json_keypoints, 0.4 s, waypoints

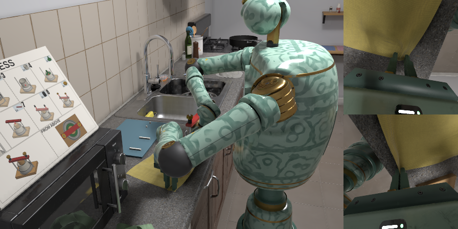R 274 -66 21, 12 -3 -99, 94 -32 12, 2. L 365 141 13, 1 0 -100, -95 30 -1, 19. Base. Camera 128 1126 726, 20 -90 -39, -98 -21 -4
{"right": {"points": [260.3, -61.4, 140.5, 263.9, -62.1, 20.1, 284.4, -69.1, 22.7]}, "left": {"points": [363.4, 140.2, 133.5, 346.6, 146.7, 13.3, 383.5, 134.9, 13.7]}, "base": [0.0, 0.0, 0.000]}

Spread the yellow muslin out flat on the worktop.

{"right": {"points": [260.8, -61.7, 139.3, 264.8, -62.6, 18.9, 283.6, -68.9, 21.3]}, "left": {"points": [359.4, 141.5, 131.1, 337.4, 149.5, 11.0, 382.7, 134.7, 11.2]}, "base": [0.0, -0.1, 0.000]}
